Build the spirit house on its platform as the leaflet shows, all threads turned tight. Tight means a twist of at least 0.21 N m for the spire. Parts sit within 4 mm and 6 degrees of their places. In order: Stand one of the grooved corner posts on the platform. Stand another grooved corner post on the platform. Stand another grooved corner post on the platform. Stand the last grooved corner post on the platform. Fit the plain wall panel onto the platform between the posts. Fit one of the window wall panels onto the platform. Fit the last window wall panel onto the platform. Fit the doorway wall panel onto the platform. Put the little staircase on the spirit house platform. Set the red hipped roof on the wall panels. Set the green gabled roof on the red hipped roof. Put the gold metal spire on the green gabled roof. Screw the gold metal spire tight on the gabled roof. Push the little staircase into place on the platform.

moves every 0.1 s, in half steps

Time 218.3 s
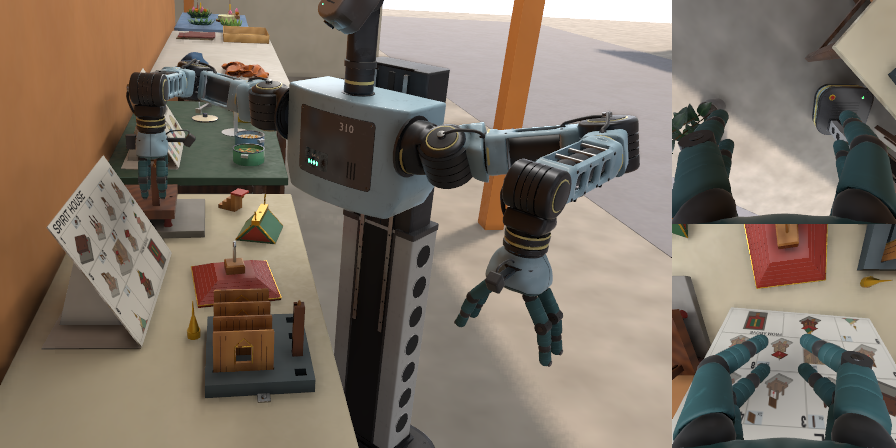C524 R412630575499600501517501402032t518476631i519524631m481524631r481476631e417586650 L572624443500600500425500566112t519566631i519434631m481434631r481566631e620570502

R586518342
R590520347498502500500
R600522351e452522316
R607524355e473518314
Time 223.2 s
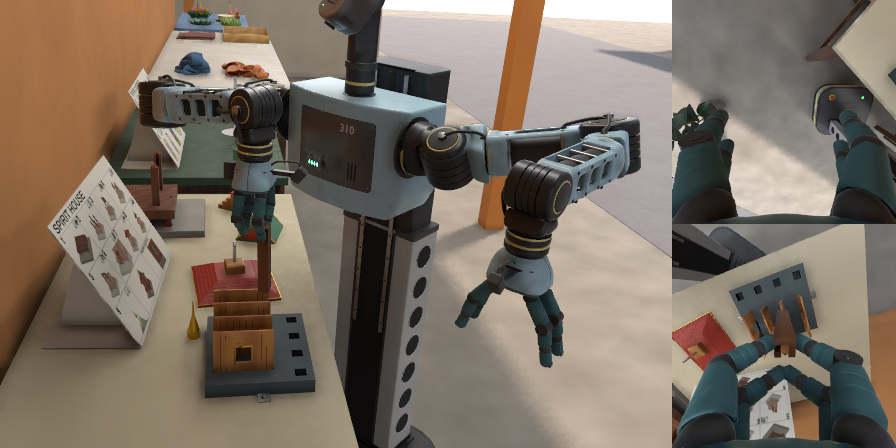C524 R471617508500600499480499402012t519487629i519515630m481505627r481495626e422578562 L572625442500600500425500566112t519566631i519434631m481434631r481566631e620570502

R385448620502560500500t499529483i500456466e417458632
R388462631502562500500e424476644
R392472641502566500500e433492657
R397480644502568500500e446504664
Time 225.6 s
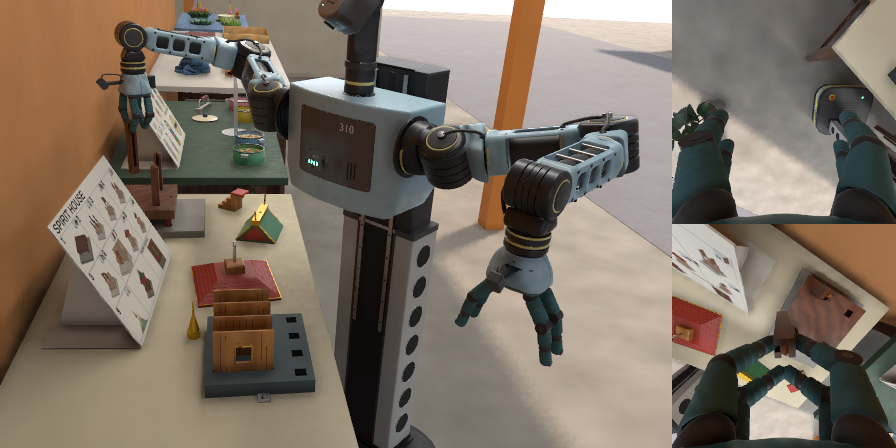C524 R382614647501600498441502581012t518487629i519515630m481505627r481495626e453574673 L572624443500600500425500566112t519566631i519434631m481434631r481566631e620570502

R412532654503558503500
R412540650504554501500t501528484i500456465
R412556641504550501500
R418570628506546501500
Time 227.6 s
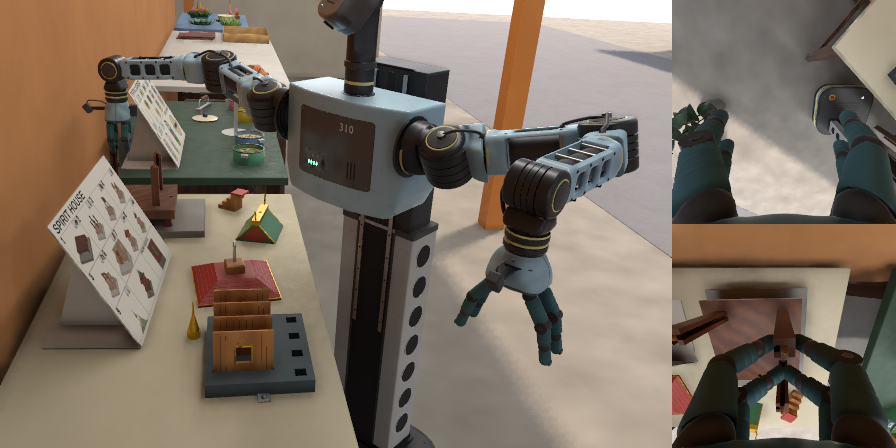C524 R360641683500600500483500599012t519487629i519515630m481505627r481495626e434580666 L572624443500600500425500566112t519566631i519434631m481434631r481566631e620570502

R502510500
R502512499i501456464
R501514496502500499500
R499516494504500499500
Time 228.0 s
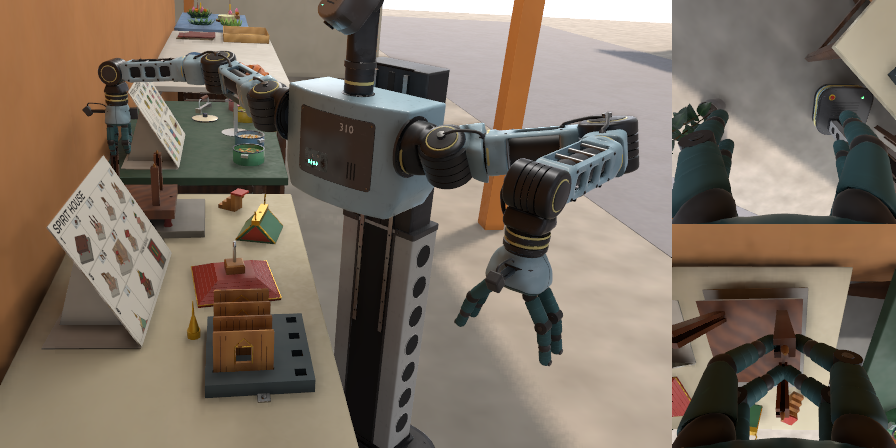C524 R360643682500600500483500599012t519487629i519515630m481505627r481495626e434581666 L572624443500600500425500566112t519566631i519434631m481434631r481566631e620570502

R498520493507500498500
R498524493507500498500
R499520496
R500516498
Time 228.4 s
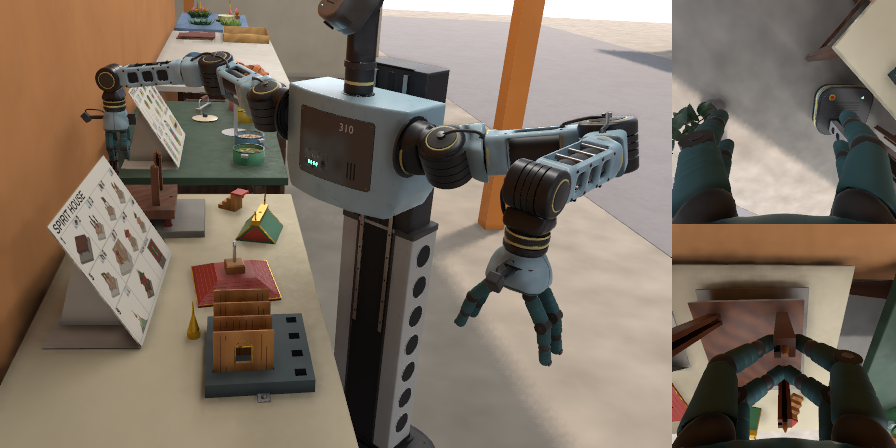C524 R360647682502600503483497599012t519487629i519515630m481505627r481495626e433581665 L572624443500600500425500566112t519566631i519434631m481434631r481566631e620570502

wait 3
R500502500
hold
hold
Rt500515494i501473486m500482489r500518489
Rt500500499i500499500m500501500r500501500
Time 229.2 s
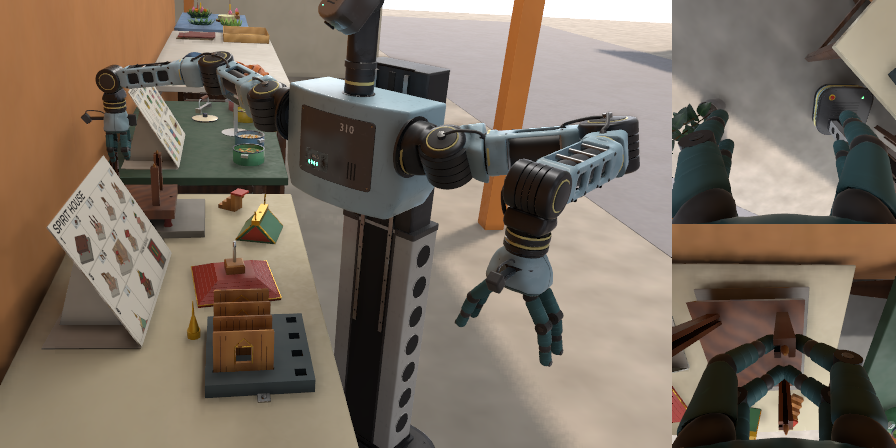C524 R360647681501600503483497599012t519487630i519515630m481505627r481495627e433581665 L572624443500600500425500566112t519566631i519434631m481434631r481566631e620570502

Rt500498500i500502500m500502500r500498500
Rt500496500i500504500m500504500r500496500
Rt500492500i500507499m500510501r500489501
R500500500t500490501i500508500m500512503r500487503
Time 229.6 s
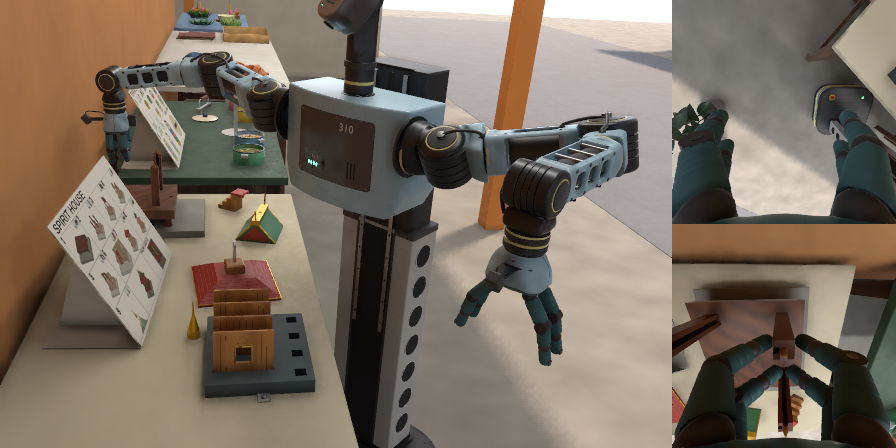C524 R360648682502600503483497599024t519480630i519521630m481512628r481488628e433581665 L572624443500600500425500566112t519566631i519434631m481434631r481566631e620570502

Rt500494501i500505500m500512503r500487503
Rm500509503r500491503
R502488500r500494502
R502470500m500504501
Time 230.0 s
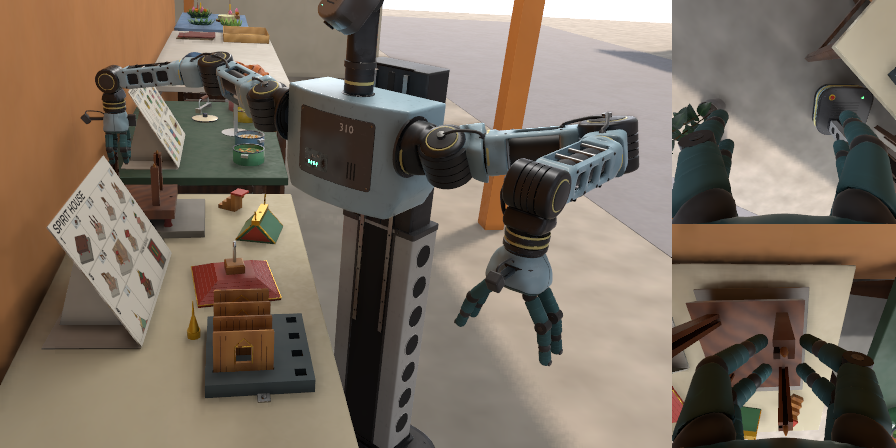C524 R360647681502600504483497599032t519476631i519524631m481522631r481478631e433581665 L572624443500600500425500566112t519566631i519434631m481434631r481566631e620570502

R502450500t500504500i500496500m500496500r500504500
R502434500
R510430494
R524436485498498501500t500503500i500496500m500498500r500502500
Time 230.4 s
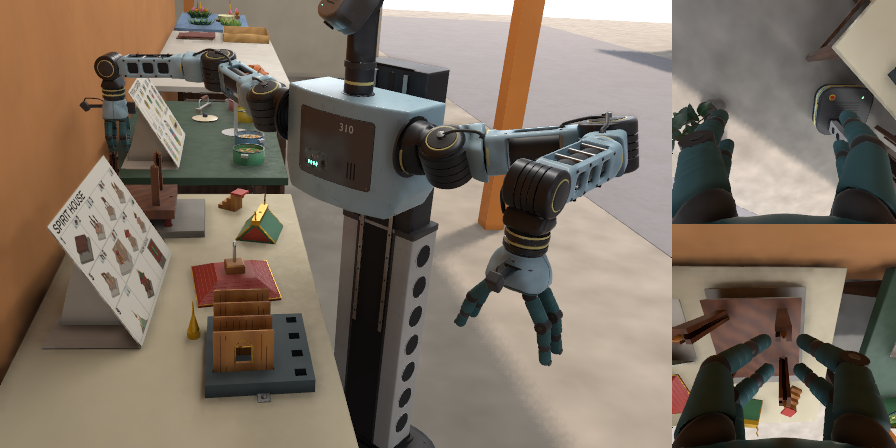C524 R360637681501600503483497599025t519480631i519520630m481518631r481481631e434579666 L572624443500600500425500566112t519566631i519434631m481434631r481566631e620570502

R547444466498490501500t500507498i500489497m500489496r500511496
R572450439496476501500t500502500i500498500m500500501r500500501e583478539
R591452411494462501500t500508498i500488496m500487496r500513496e597480540
R604456385494450501500t500498502i500503502m500505502r500496502e598486536
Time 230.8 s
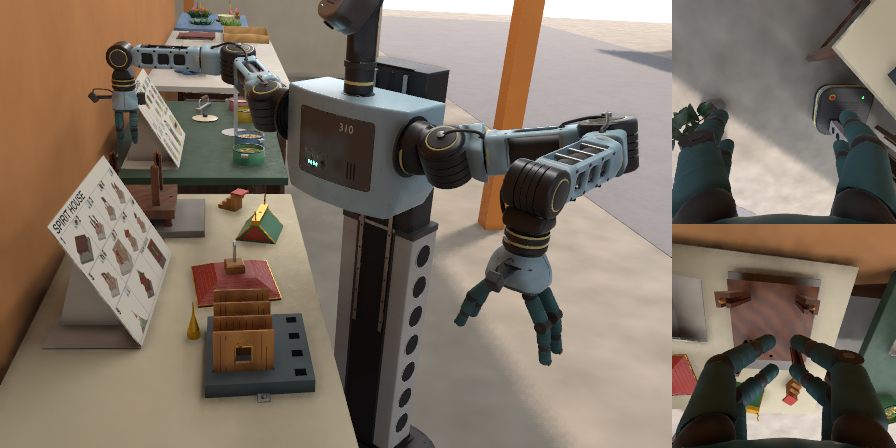C524 R370629672500600502471498596011t519486629i519512629m481511629r481488629e445576671 L572624443500600500425500566112t519566631i519434631m481434631r481566631e620570502

R604462367494440499500r500496501e586490527
R599470353497434497500e564496517
R591478343497428497500t500498500
R585486337497424497500
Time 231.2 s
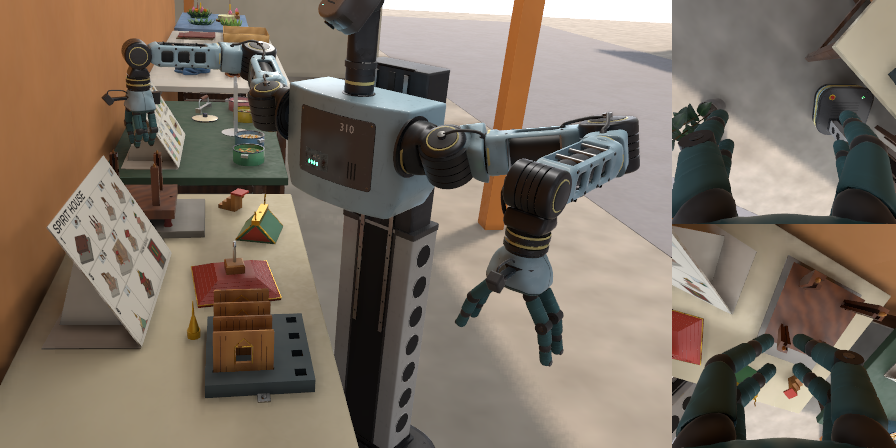C524 R386624649498600501439498579019t519482631i519517631m481518631r481483631e457574675 L572624443500600500425500566112t519566631i519434631m481434631r481566631e620570502

R577490333497420497500i500501500
R571496332497416495500
R566500329499412496500e439514487
R564506328499410496500e418520480
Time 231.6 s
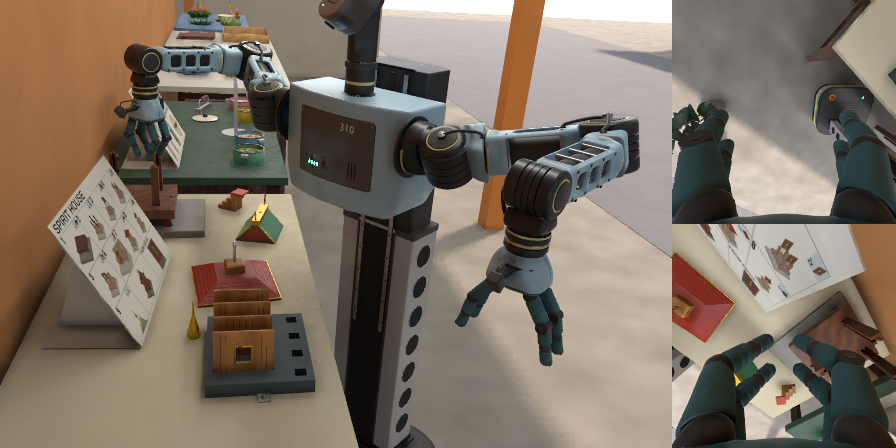C524 R397623622499600501410499544020t519482631i519518631m481518631r481483631e454575674 L572624443500600500425500566112t519566631i519434631m481434631r481566631e620570502

R560510327497408497500e397524465
R560514327497406497500e381524449
R562518328497406497500e367532429
R564520328496406499500
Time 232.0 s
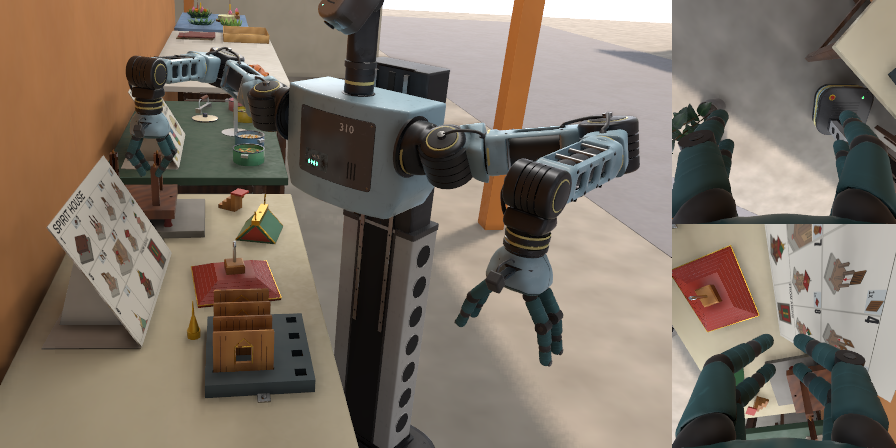C524 R406626595500600501400500496020t519482631i519518631m481518631r481483631e436578667 L572624443500600500425500566112t519566631i519434631m481434631r481566631e620570502

R566524329496404499500
R567528331499404498500
R571530332499406498500
R575534335499408498500e400564319
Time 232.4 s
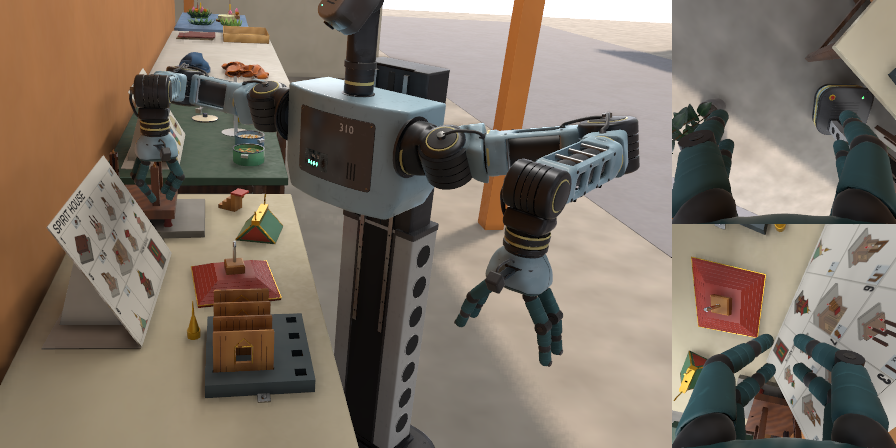C524 R416630569500600502415501447020t519482631i519518631m481518631r481483631e414587646 L572624442500600500425500566112t519566631i519434631m481434631r481566631e620570502

R583536337496410499500
R588538340496410499500
R595540346496412499500
R600544351498416500500
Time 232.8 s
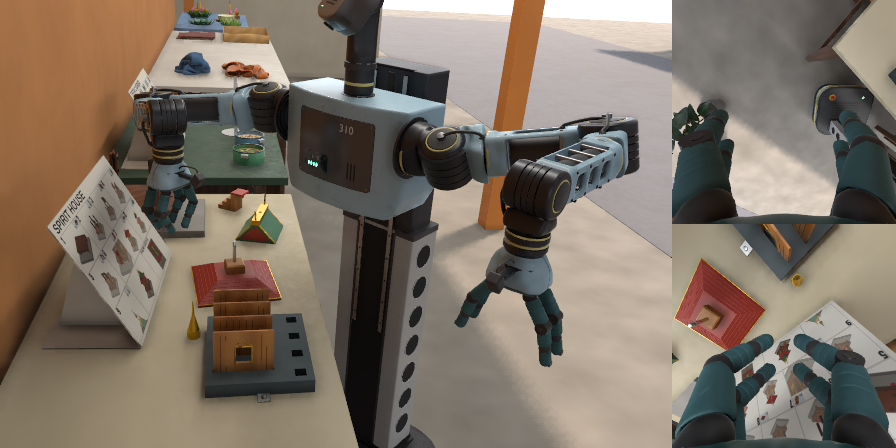C524 R429636543500600501449501414020t519482631i519518631m481518631r481482631e404596617 L572625442500600500425500566112t519566631i519434631m481434631r481566631e620570502

R607548357498420500500
R613550363498424500500
R620552370496428499500
R626556380496432499500e561522350
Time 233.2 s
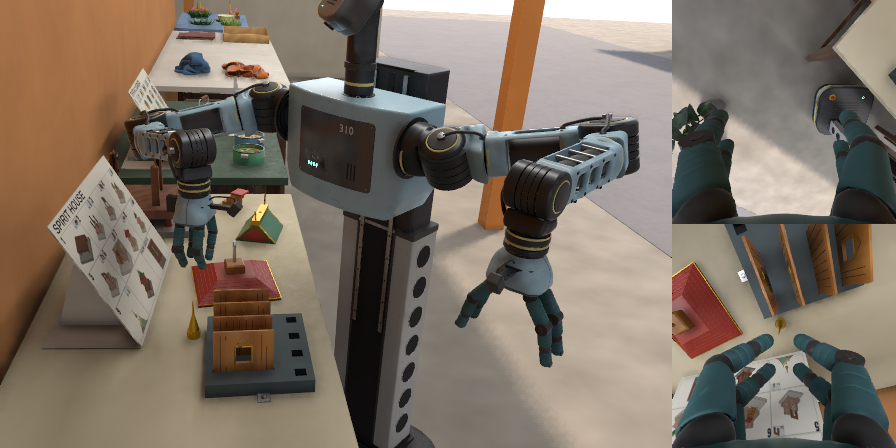C524 R446644522500600502488502401020t519482631i519518631m481518631r481482631e407602589 L572625442500600500425500566112t519566631i519434631m481434631r481566631e620570502

R626558395496440499500e567518368
R620556412496452501500
R601552432496466501500
R577544455
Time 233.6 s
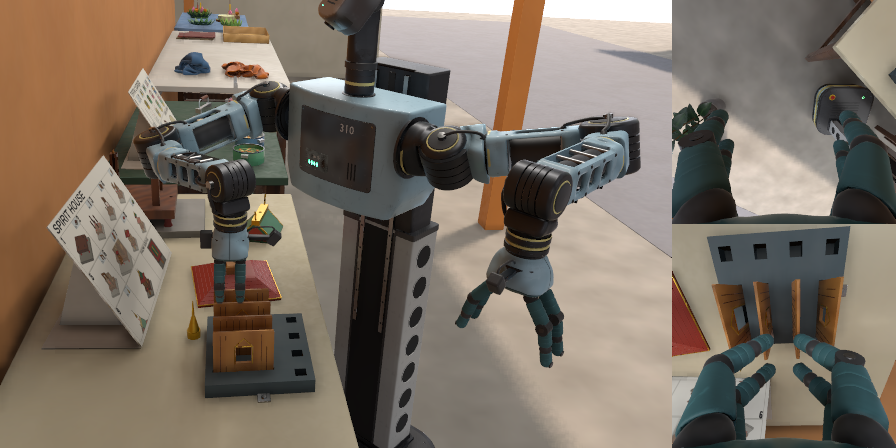C524 R464653508499600501513501401020t519482631i519518631m481518631r481482631e418605570 L572625442500600500425500566112t519566631i519434631m481434631r481566631e620570502

R550534473
R528520488
hold
hold
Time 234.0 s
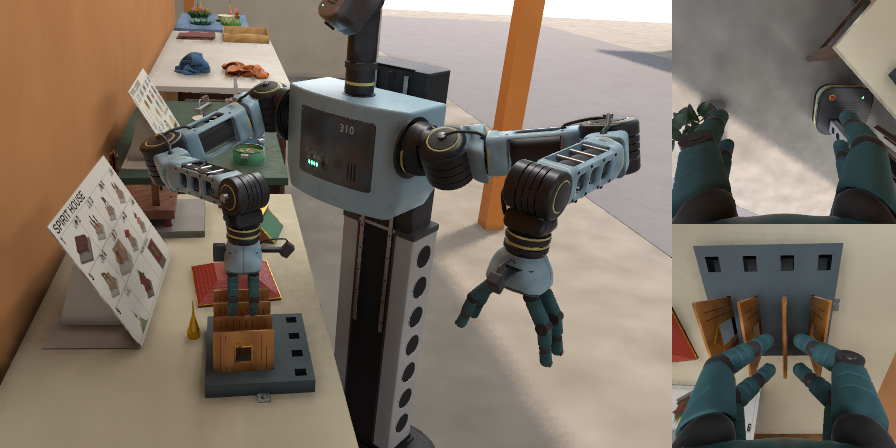C524 R469656505499600500515500401020t519482631i519518631m481518631r481482631e422607565 L572625442500600500425500566112t519566631i519434631m481434631r481566631e620570502

hold
hold
R501518502
R501534502
R501548502
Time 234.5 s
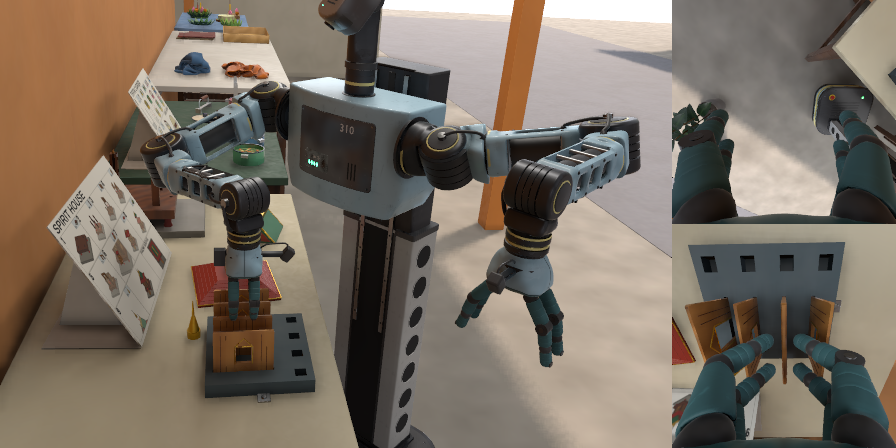C524 R469659505499600500515500401020t519482631i519518631m481518631r481482631e423608565 L572625442500600500425500566112t519566631i519434631m481434631r481566631e620570502

R501548502t500504500i500495500m500495500r500504500
R500534502
R500520502t500504500i500495500m500495500r500504500
Rt500504500i500495500m500495500r500504500
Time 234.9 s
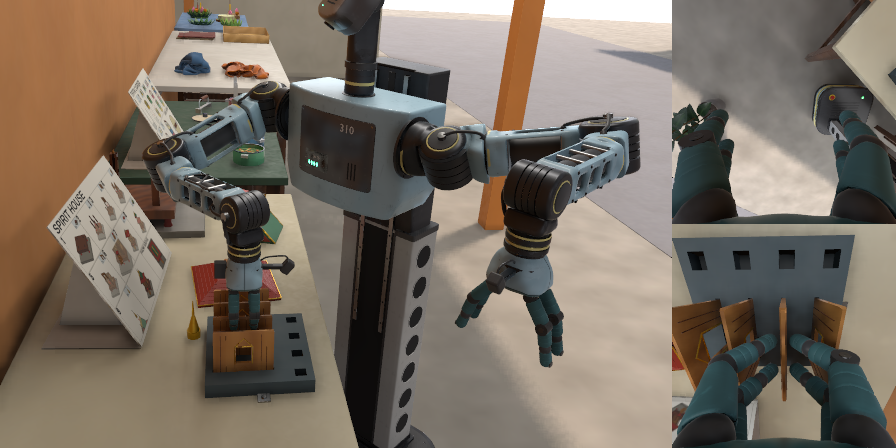C524 R469665505500600500515500401011t519486631i519513631m481513631r481486631e423611566 L572625442500600500425500566112t519566631i519434631m481434631r481566631e620570502

Rt500504500i500495500m500495500r500504500
Rt500504500i500495500m500495500r500504500
Rt500504500i500495500m500495500r500504500
Rt500505500i500495500m500494500r500504500
Rt500506497i500490495m500490495r500509496
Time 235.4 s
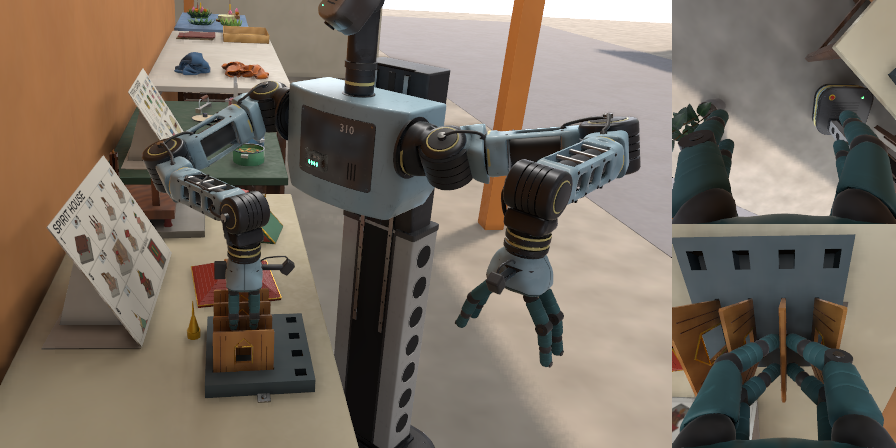C524 R469665505500600500515500401003t519490631i519509632m481509632r481490631e423611566 L572625442500600500425500566112t519566631i519434631m481434631r481566631e620570502

Rt500518490i500473483m500472483r500527484
Rt500527481i500460466m500460466r500540468
Rt500529479i500458462m500458462r500542463
R499494504i500459463r500541464
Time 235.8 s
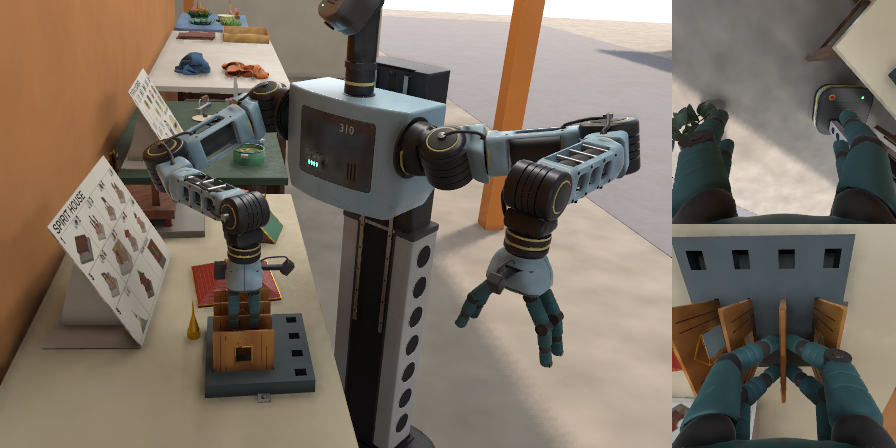C524 R469665505499600500515500401000t519492630i519507631m481507631r481492630e423611566 L572625442500600500425500566112t519566631i519434631m481434631r481566631e620570502

R501480504t500528481m500459463
R499460504
R500440502
R492422500
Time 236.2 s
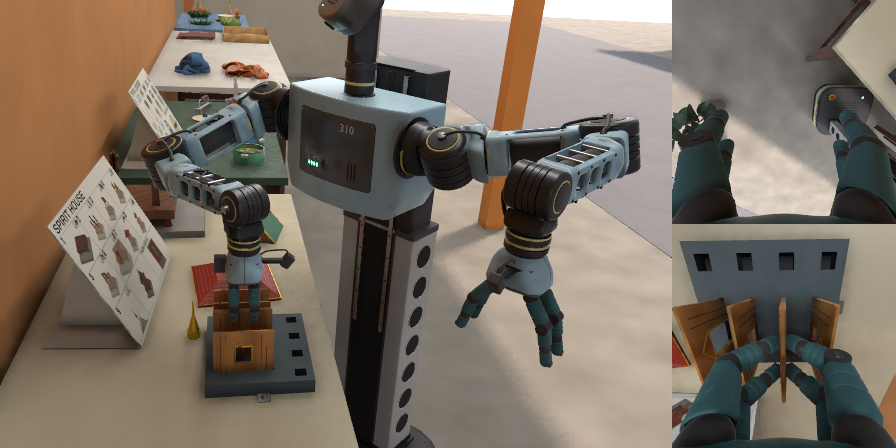C524 R469660505500600500515500401000t519492630i519507630m481507631r481492630e423609566 L572625442500600500425500566112t519566631i519434631m481434631r481566631e620570502

R472408495500504500500
R445398491500510498500
R413394502500518498500e464436522
R390396521502524500500e448424547
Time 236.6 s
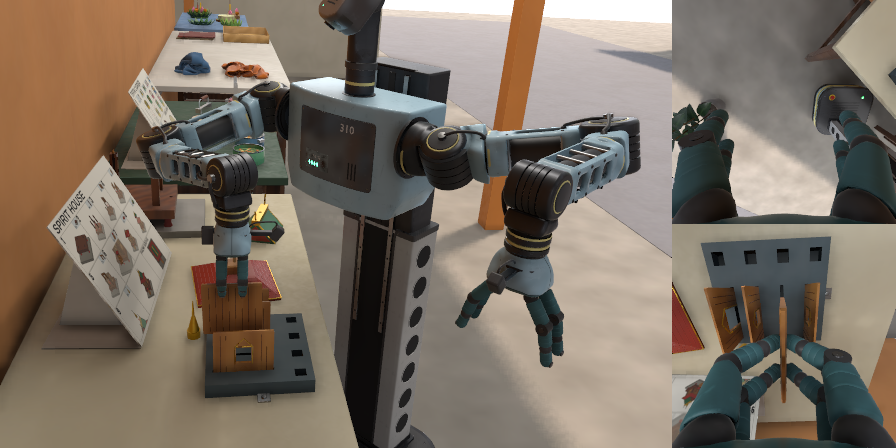C524 R463645504500600500511500401000t519492629i519507630m481507631r481492630e420603566 L572625442500600500425500566112t519566631i519434631m481434631r481566631e620570502

R381404551502528500500e438420571
R381414582500530500500e432428601
R391426610500534500500e436446622
R401438630500536500500e443464641
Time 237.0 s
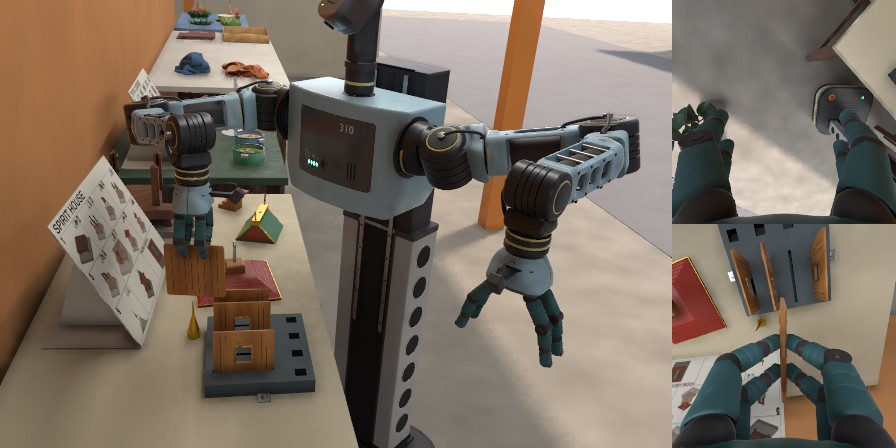C524 R444631513500600499495499400000t519492629i519507630m481507631r481492630e409591581 L572625442500600500425500566112t519566631i519434631m481434631r481566631e620570502

R412450643502538500500e456476650
R418458651502538500500
R425464657504540501500
R430468660504542501500
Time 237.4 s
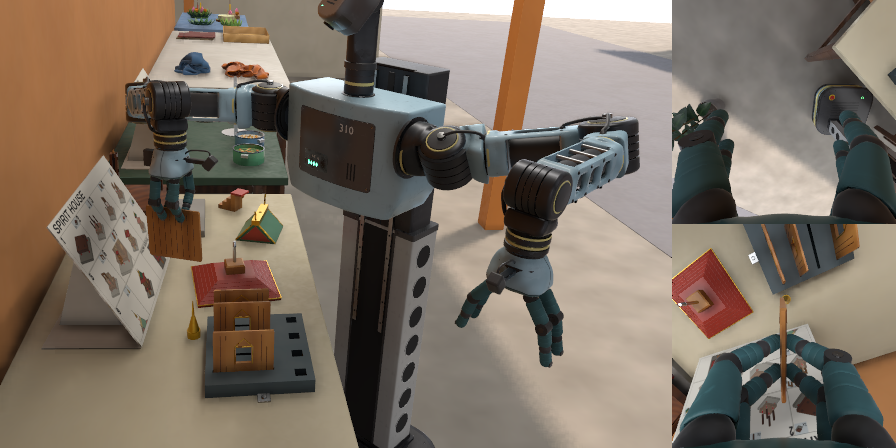C524 R430624536500600498475498403000t519492629i519507631m481507631r481492630e403588606 L572625442500600500425500566112t519566631i519434631m481434631r481566631e620570502

R433470665504544499500
R437474666504544499500
R437476666502544499500
R439478666502544499500
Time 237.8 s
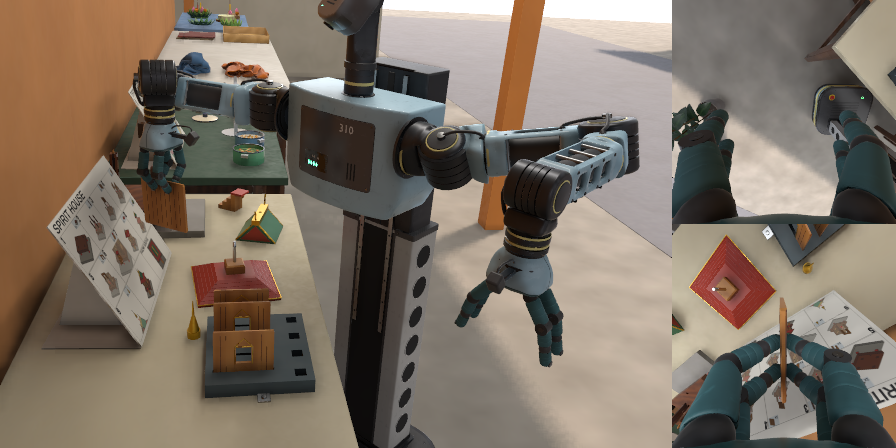C524 R420619561500600499453499412000t519492629i519507631m481507631r481492630e408586634 L572625442500600500425500566112t519566631i519434631m481434631r481566631e620570502

R439480666504544499500
R439480666504546499500
R440482664504546501500
R438482664502544500500
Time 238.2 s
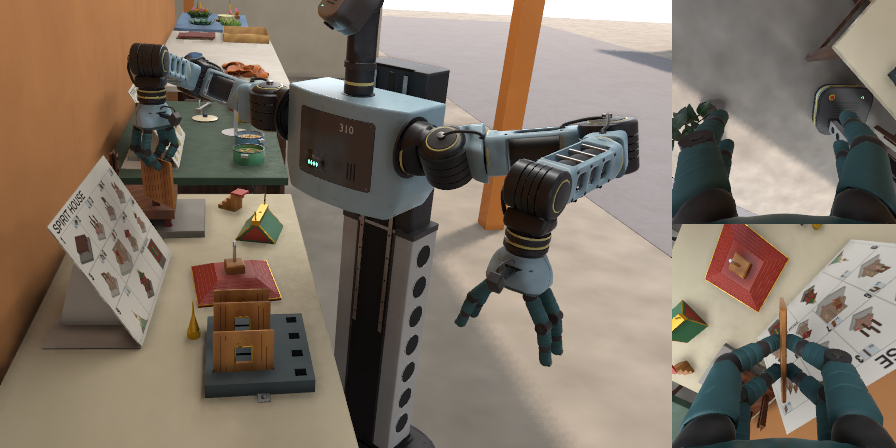C524 R410616587501600499433500426000t519492629i519507631m481507631r481492630e424584659 L572624443500600500425500566112t519566631i519434631m481434631r481566631e620570502

R436484664502544500500e627464586
R431484665502544500500e626438565
R428484664504542501500e610432545
R424482661504540501500
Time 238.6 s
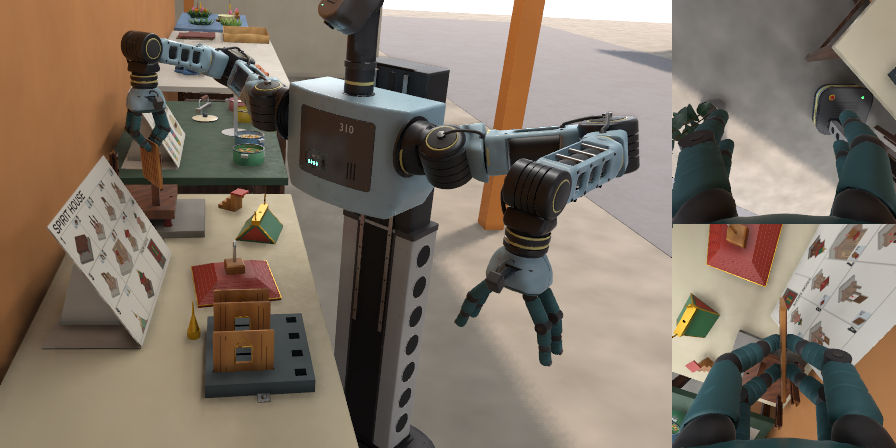C524 R399613612501600499417500444000t519492629i519507631m481507631r481492630e444577671 L572624443500600500425500566112t519566631i519434631m481434631r481566631e620570502

R419482657503538503500t499527482m500459462
R415486656504538501500
R410488653504536501500e509468496
R402490649504536501500e486472488
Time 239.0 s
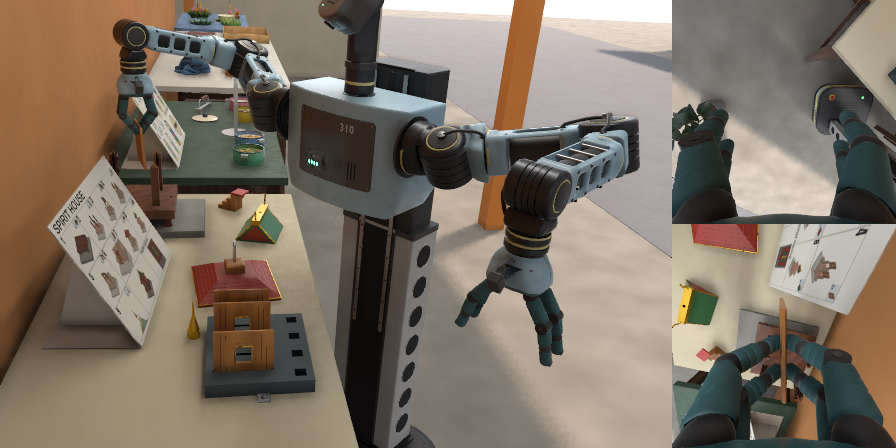C524 R386611636501600499408500461000t518492629i519507630m481507631r481492630e450573672 L572624443500600500425500566112t519566631i519434631m481434631r481566631e620570502

R395492643503532503500e462478480
R390498634503530503500
R392506616503524503500
R399514593503518503500
